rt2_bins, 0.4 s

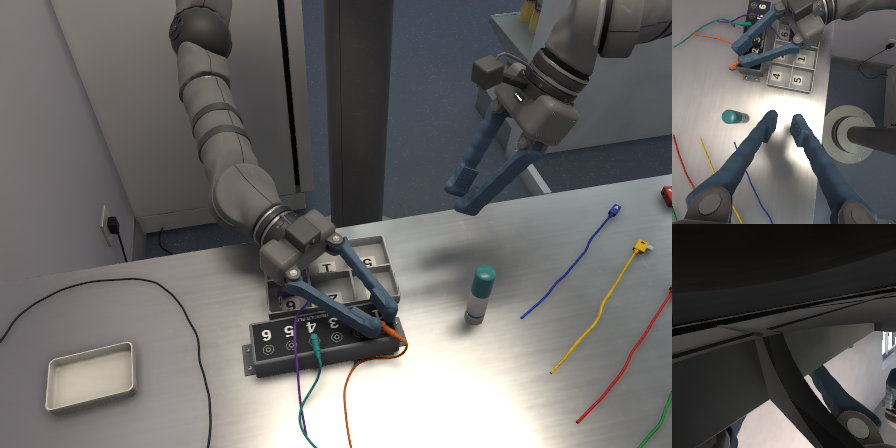R 742 196 57, 48 86 -17, -88 48 1, 14. L 591 272 137, 24 -41 -88, -90 -43 -4, 20. Camera 1134 256 632, -67 -19 -72, -25 97 -2

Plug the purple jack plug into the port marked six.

0 124 119 142 128 128 128 226 128 128 128 128 128 128 228
